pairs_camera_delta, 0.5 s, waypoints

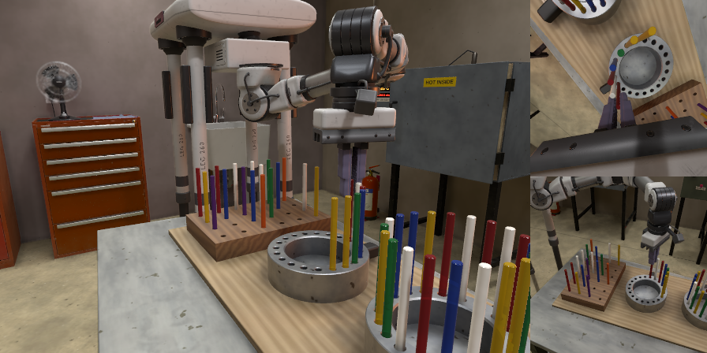R 132 18 548, 2 97 23, -99 5 -15, 7. Base. Camera 289, -2 -97 -23

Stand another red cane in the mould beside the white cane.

position x=+0 y=+1 z=+0 grip=+15 | base forward=+0 left=+0 turn_left=+0.0
